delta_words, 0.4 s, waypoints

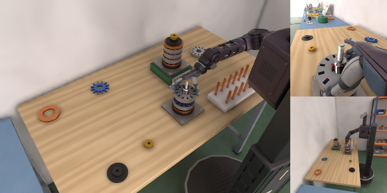R 184 771 767, -10 77 -63, -99 -9 5, 81, tips 12 -12 102, 27 119 83, 2 94 104, -11 92 101, -25 85 87. Base. Camera 891, 0 72 69, 100 0 0

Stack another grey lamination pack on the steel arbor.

R right 1 down 9 near 1 tipaway 0t498531502i500500500m502472500r502486503l502498501 B500500500
